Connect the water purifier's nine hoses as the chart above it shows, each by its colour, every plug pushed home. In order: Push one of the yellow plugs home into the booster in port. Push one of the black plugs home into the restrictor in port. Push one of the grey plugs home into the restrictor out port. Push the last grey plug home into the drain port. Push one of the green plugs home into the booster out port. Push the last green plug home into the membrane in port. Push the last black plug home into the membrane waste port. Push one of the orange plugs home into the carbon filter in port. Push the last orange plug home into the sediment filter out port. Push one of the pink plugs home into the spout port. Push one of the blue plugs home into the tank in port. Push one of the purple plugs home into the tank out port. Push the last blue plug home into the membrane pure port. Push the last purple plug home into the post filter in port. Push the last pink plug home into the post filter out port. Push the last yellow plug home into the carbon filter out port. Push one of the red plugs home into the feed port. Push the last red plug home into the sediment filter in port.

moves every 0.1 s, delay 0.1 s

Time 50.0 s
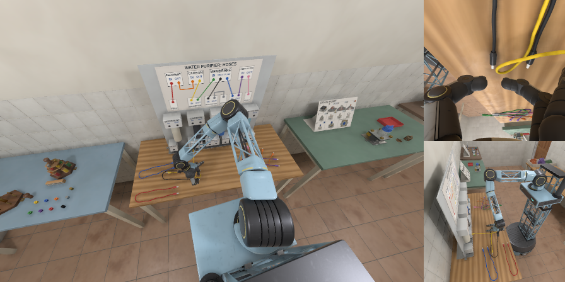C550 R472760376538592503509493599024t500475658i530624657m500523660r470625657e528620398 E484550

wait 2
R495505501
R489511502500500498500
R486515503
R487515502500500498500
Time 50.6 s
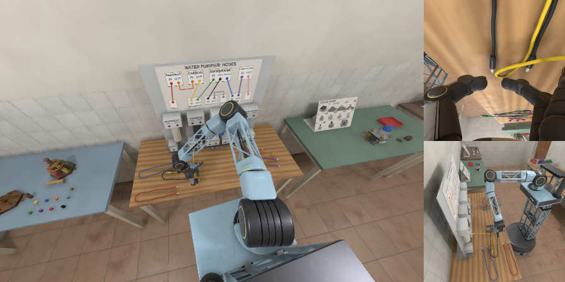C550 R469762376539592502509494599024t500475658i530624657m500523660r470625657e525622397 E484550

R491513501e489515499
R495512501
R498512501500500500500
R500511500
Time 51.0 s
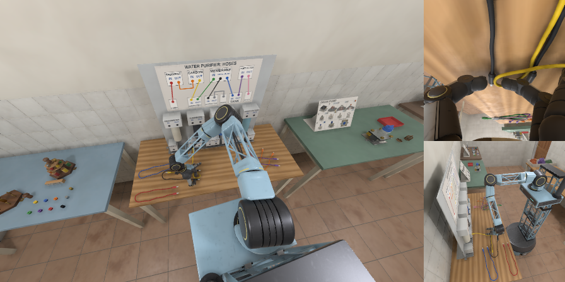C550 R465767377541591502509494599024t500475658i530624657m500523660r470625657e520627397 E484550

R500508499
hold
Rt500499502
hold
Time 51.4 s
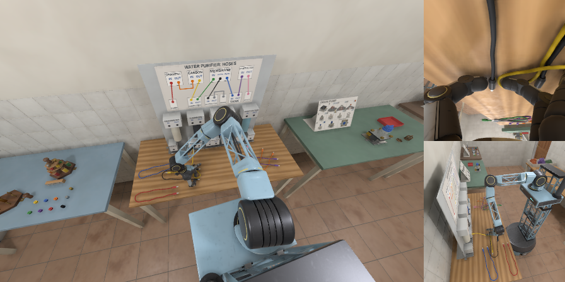C550 R465770377541591502509494599023t500476656i530626656m500523660r470625657e518629397 E484550

hold
R500502501t500498503
R500500500
Rt500498503
R499500499i500499501
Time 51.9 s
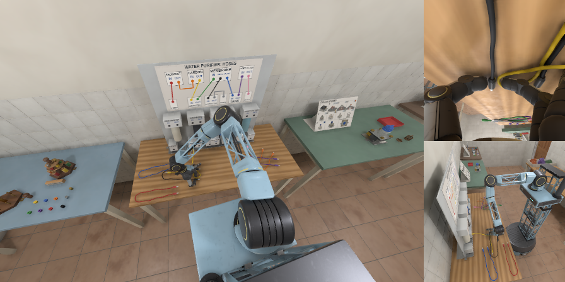C550 R465770377541591502509494599023t500476657i530625656m500523660r470625657e519629397 E484550

R499502499
R500504499
hold
R500504500501501500500t500497503i500499500
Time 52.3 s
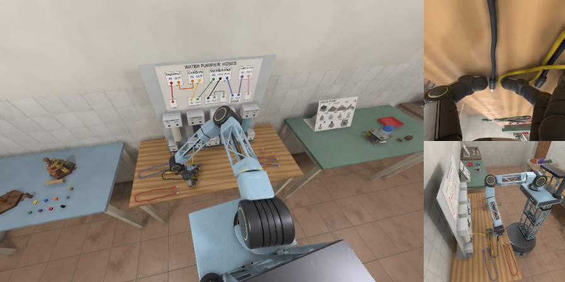C550 R465770377541591502509494599023t500476657i530625657m500523660r470625657e518629397 E484550

hold
Ri500500499
Rt500496503i500499500
R500502500i500501500
R500500501i500500501e501502500
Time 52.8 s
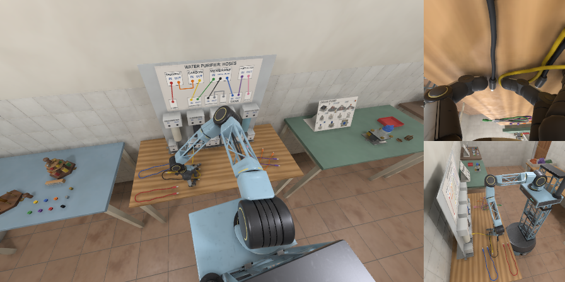C550 R465770377541591502509494599023t500476657i530624657m500523660r470625657e518629397 E484550

R499499500t500496503
R498499499i500499501
R498501499
R499504500t500497501
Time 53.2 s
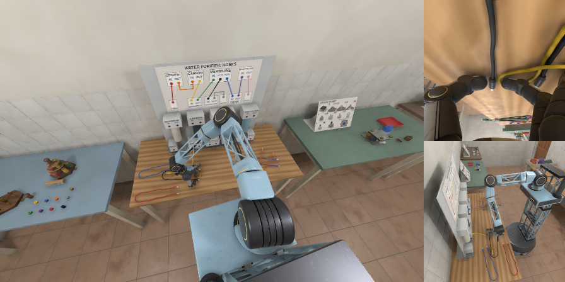C550 R464770377541591502510493599025t500475659i530625657m500523660r470625657e519630397 E484550

hold
R500504501
Rt500498502
Rt500498502
Rm500499500
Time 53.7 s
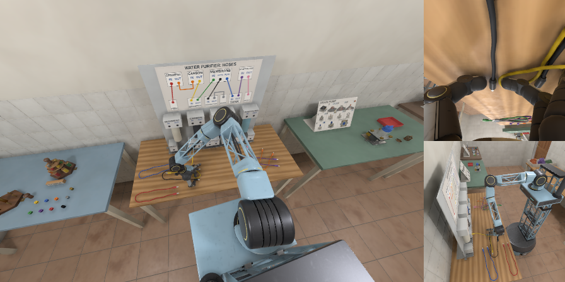C550 R464771377541591502509494599025t500474658i530625657m500523660r470625657e518630397 E484550

Rt500503501m500496500
Rt500504500m500495500
Rt500504500m500495500
Rt500504501m500495500
Rt500503501m500495500
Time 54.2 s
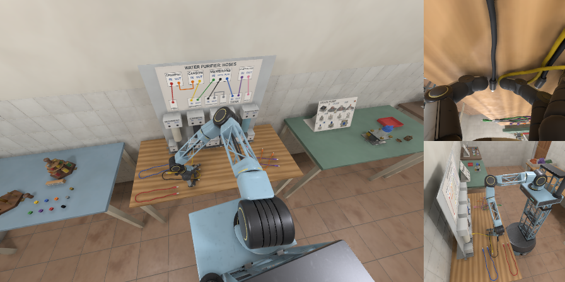C550 R464771377541591502510494599019t500477657i530624657m500519660r470625657e518630397 E484550

Rt500503501m500499500
R501503500t500503500
Rt500504500i500501499m500500499
hold
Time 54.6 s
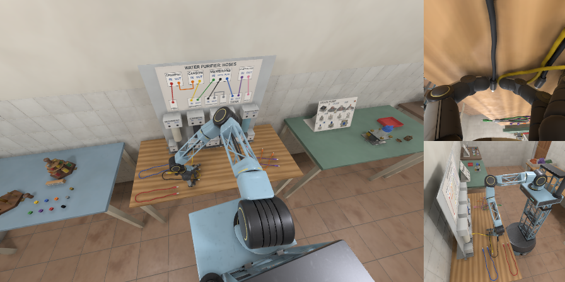C550 R464771377541591502510493599015t500480657i530624657m500519660r470625657e518630397 E484550

Rt500503501
Rt500503501
hold
Rt500500499i500499501m500495498r500499501
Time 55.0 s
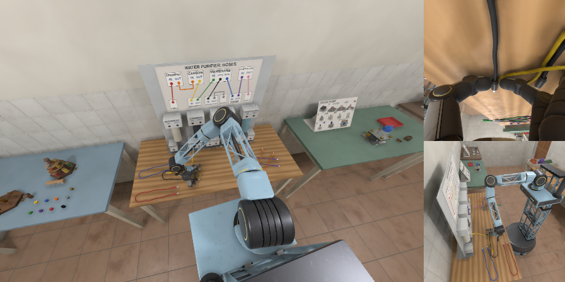C550 R464771377541591502510493599013t500484657i530625657m500519660r470625657e518630397 E484550

Rt500500499i500496503m500494498r500496503
Ri500496504r500495505
Rt500501500i500495504r500494505
Ri500493505m500494498r500495504
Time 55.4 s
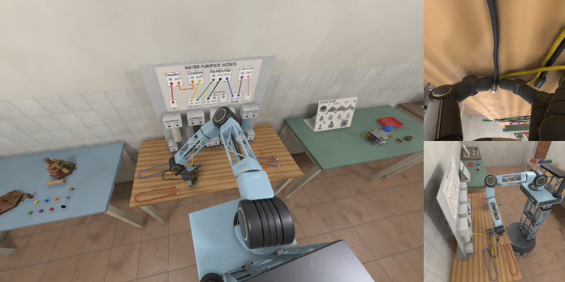C550 R464771377541591503510493599011t500483656i530623658m500518659r470621660e518630397 E484550

Rt500502500i500495505
Rt500503499i500492506m500493497r500496503
Ri500494505m500492496
Rt500504499i500492506m500491496r500497502
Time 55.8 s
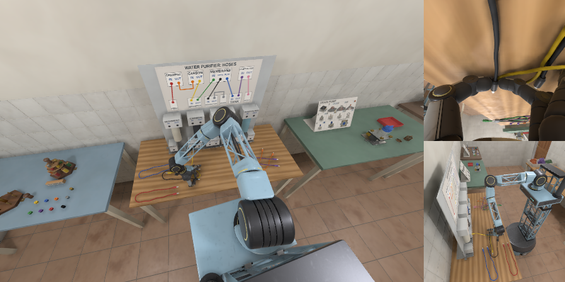C550 R464771377541591503510492599010t500484656i530621660m500517659r470616664e518630397 E484550

R500502499498500499500m500491496r500497502
Rt500505498m500490495
Rt500505498m500489495r500498502
R499497499t500506497i500492506m500488494r500498502
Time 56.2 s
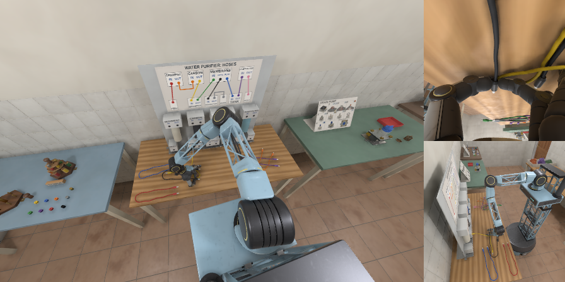C550 R464771377541591503510492599009t500484656i530621660m500517659r470613666e518630396 E484550

R496490499m500487494r500497502
R493486499t500507497i500493505r500499501e500494500
R493485499i500494505m500486493r500499500e500493501
R496490500t500508496i500494504m500485492r500499501e500495500
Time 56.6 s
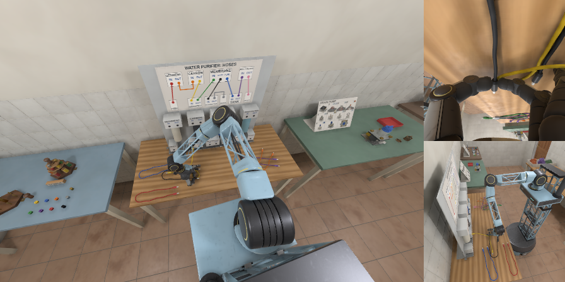C550 R462767377541591502510493599008t500485657i530614665m500516660r470611668e517629396 E484550

R498496500t500509496i500494504r500499500
Rt500510495i500496502m500484491r500497501
R500500499i500496502m500483491r500498501
Rt500509496i500493504m500485492r500493504
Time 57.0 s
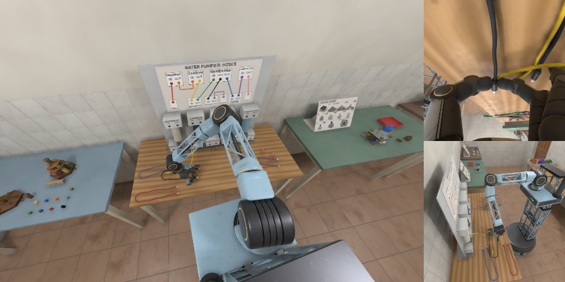C550 R461765377541591502510494599007t500485657i530608669m500515660r470609669e517627396 E484550

R499492500t500510495i500492504m500483491r500492505
R497481501t500512493i500492504m500480488r500492505
R495475501i500493504r500493503e502482500
R495474501t500509495i500494503m500485492r500495502e504485500
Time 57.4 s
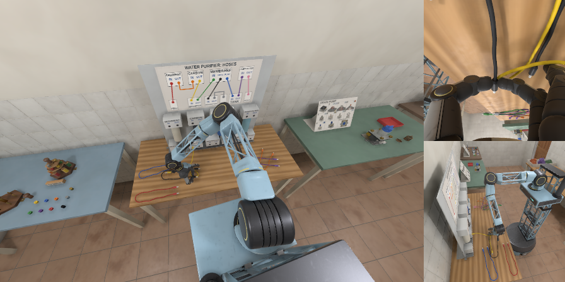C550 R460759377541591502510493599007t500485658i530600674m500516660r470601674e517624396 E484550

R494475502499499500500e504485500
R492474503m500484491r500497501e501484499
R490473503499498500500t500508496m500486493e498483498
R488472504499498500500e499483498
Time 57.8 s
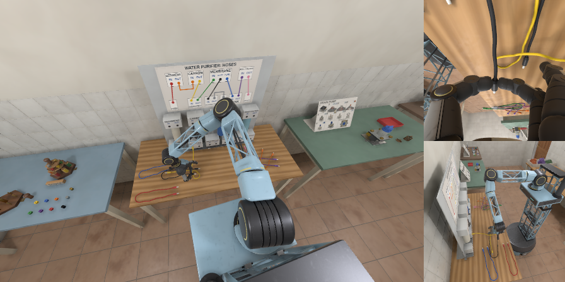C550 R457748378541591502508494599007t500485658i530595676m500515660r470595676e519616396 E484550

R485467506498497499500e496481497
R480459509498496499500e494478496
R476454509498496500500t500509494m500484491e494476495
R475452510498495500500t500511493m500481489e495477495
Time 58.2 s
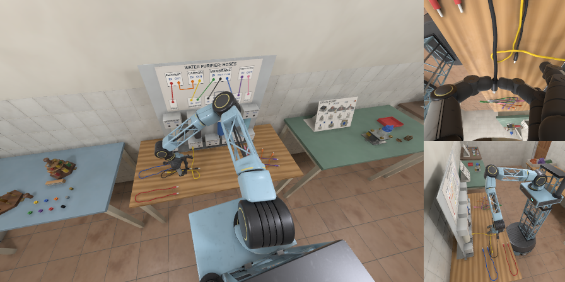C550 R450731381541591502503497600007t500485658i530595676m500515660r470594676e517608395 E484550

R476451512497495501500t500513492m500479487e495476494
R476451513498495502500t500515491m500476485e497475494
R477450514499494503500t500515490m500475483e499476494
R479451515499494503500t500515491m500476485e502477494
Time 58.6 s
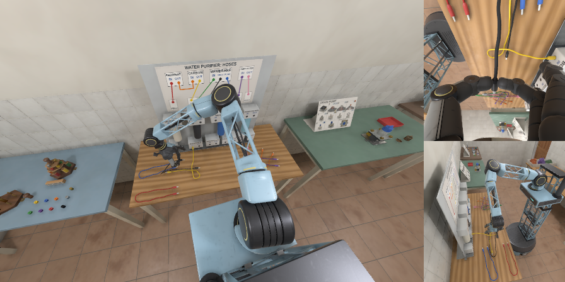C550 R439710386538592502495500600007t500485658i530595676m500515660r470594676e516597392 E484550

R480451516499494504500t500516489m500473482e504478494
R481450517499494505500t500517489m500472481e507478494
R482450517499493506500e507479494
R482450518499493506500e507480494
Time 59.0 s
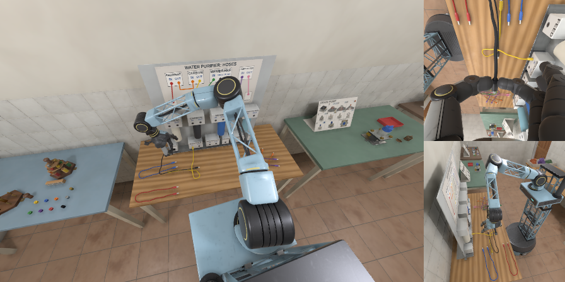C550 R430688393531595504485500599007t500485658i530595676m500515660r470594676e517587390 E484550

R482449516499493505500e505480493
R483448513499492505500e503482493
R485450509499491504500e503483493
R488451507499491503500e501484493
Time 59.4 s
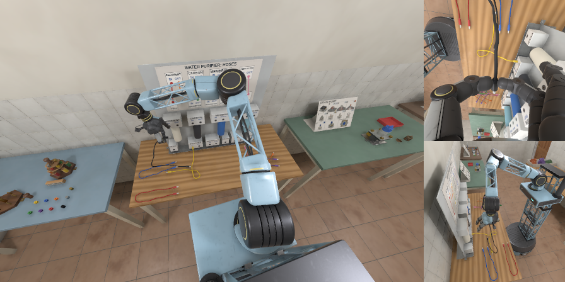C550 R422665399523597506473500596007t500485658i530595676m500515661r470594676e520578387 E484550

R489452505499490502500e500483492
R491452502499489502500e499482491
R492452499499488502500e499483491
R493451498500487501500e498483491
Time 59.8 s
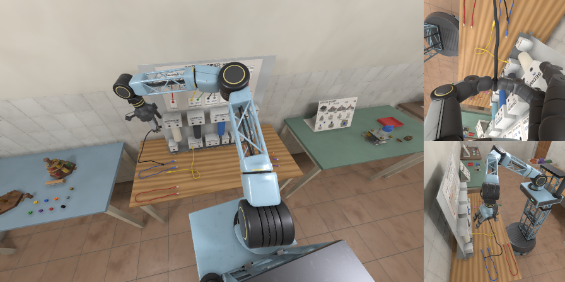C550 R418644401518598508458501591007t500485658i530595676m500515661r470594676e520570383 E484550

R492452498500487500500e496484490
R492452498500487500500e495484490
R493458497499489500500e495479486
R495464498499491500500e495474482
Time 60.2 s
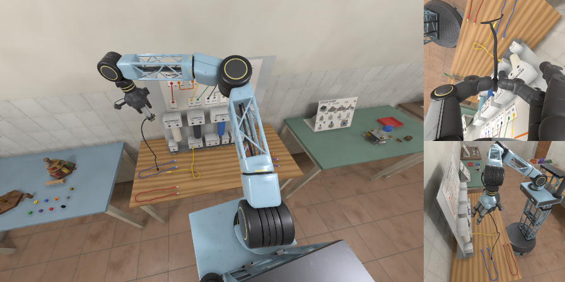C550 R414623400515598511441500581007t500485658i530595676m500515661r470594676e519563379 E484550

R497477499500494500500e497482487
hold
hold
Rt500514491i500497501m500477485r500498501
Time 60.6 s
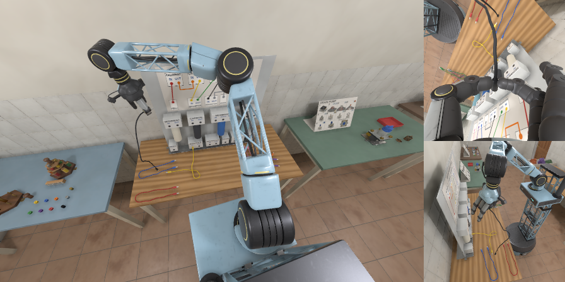C550 R413615399514598511435500576007t500485658i530595676m500515661r470594676e517556374 E484550

Rt500510493i500494503m500482489r500494503
R500499499t500508495i500496502m500486492r500496502
Ri500499500r500499500
Ri500502499r500502499
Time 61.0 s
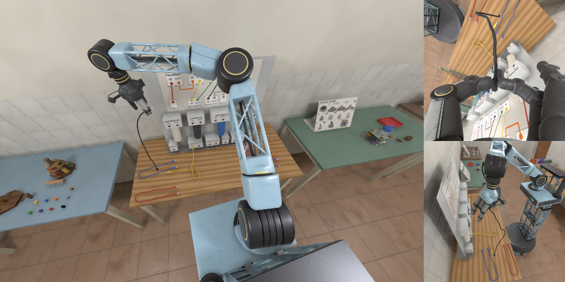C550 R413615399514598511435500576007t500485658i530590678m500515661r470590678e517556374 E484550

hold
Ri500503499r500503499
hold
hold
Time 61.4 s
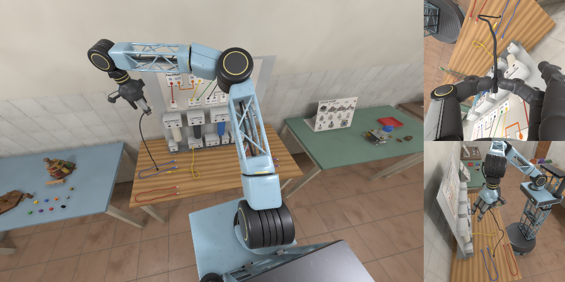C550 R413615399514598511435501576006t500485658i530593677m500515660r470593677e517556374 E484550

hold
hold
hold
hold
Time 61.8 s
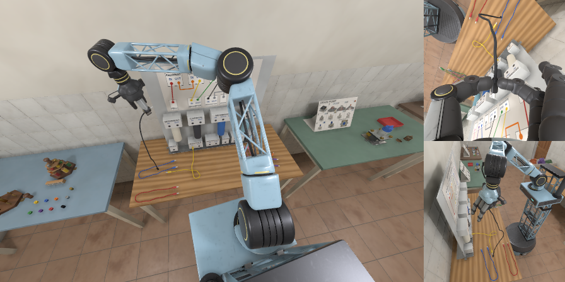C550 R413615399514598511435501576006t500485658i530593677m500515660r470594677e517556374 E484550

hold
hold
hold
hold
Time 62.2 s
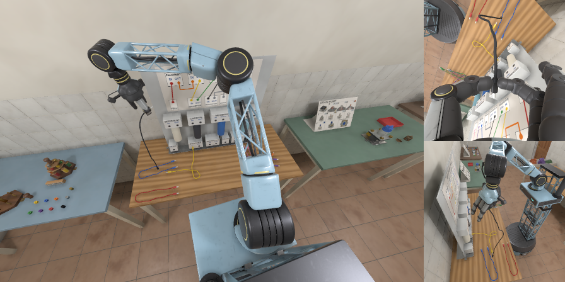C550 R413615399514598511435501576006t500485658i530593677m500515660r470594677e517556374 E484550

hold
hold
hold
hold
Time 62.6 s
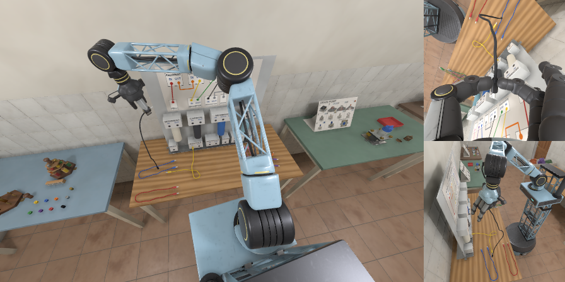C550 R413615399514598511435501576006t500485658i530593677m500515660r470594677e517556374 E484550

hold
hold
hold
hold
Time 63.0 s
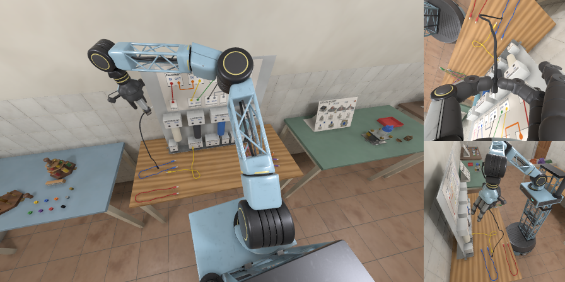C550 R413615399514598511435501576006t500485658i530593677m500515660r470594677e517556374 E484550

hold
R510500494500496501500
R519500488500491501500
R526498485500489500500i500501500m500485491e530495501
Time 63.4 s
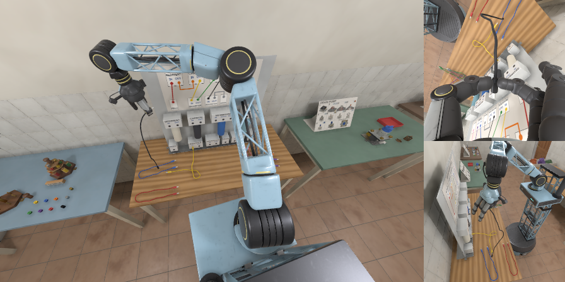C550 R416615398513598512432500574006t500485658i530594677m500515660r470594677e520555374 E484550

R527498484499488500500t500511493m500482489r500501500
R528500483499487500500t500512492m500479487
R530500481499486500500t500514491m500477485e535495498
R533499480499485500500t500516490m500475483e537499499
